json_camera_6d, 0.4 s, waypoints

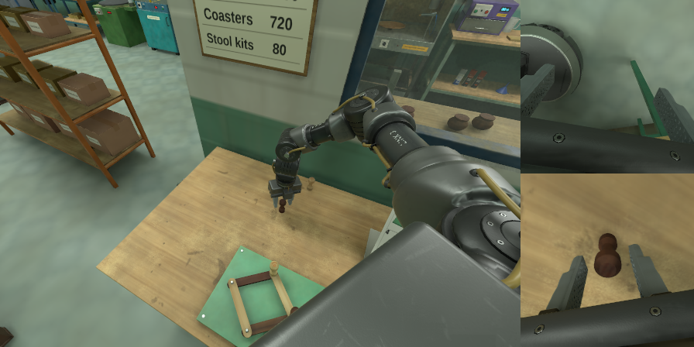R 87 114 871, 0 69 72, 97 -16 16, 47. L -531 471 383, 0 69 72, -63 -56 54, 110. Base. Camera 765, 0 -69 -72
{"right": {"position": [0.087, 0.114, 0.871], "rotation": [-0.229, -0.704, 0.673, 0.973, -0.163, 0.161], "gripper": 0.047}, "left": {"position": [-0.531, 0.471, 0.383], "rotation": [-0.779, 0.452, -0.435, -0.627, -0.564, 0.537], "gripper": 0.110}, "base": [0.000, 0.000, 0.000]}

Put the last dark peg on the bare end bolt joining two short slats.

{"right": {"position": [0.087, 0.114, 0.871], "rotation": [-0.229, -0.705, 0.671, 0.974, -0.162, 0.162], "gripper": 0.007}, "left": {"position": [-0.531, 0.471, 0.383], "rotation": [-0.779, 0.452, -0.435, -0.627, -0.564, 0.537], "gripper": 0.110}, "base": [0.000, 0.000, 0.000]}
